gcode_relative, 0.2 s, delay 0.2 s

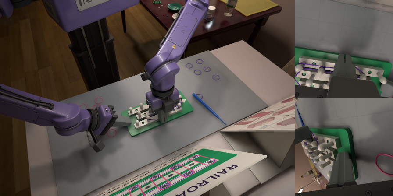R 444 -158 32, 20 76 -62, -15 -60 -78, 0. L 524 -59 55, 13 -4 -99, -25 -97 0, 2. Base. Camera 760 -314 612, -48 38 -79, 64 77 -1

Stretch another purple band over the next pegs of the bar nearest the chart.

T1 G91 G1 X0.0 Y0.0 Z0.0 A0.0 B0.0 C0.0 S0.3
T2 G91 G1 X0.1 Y0.0 Z0.3 A0.0 B0.0 C0.0 S11.6
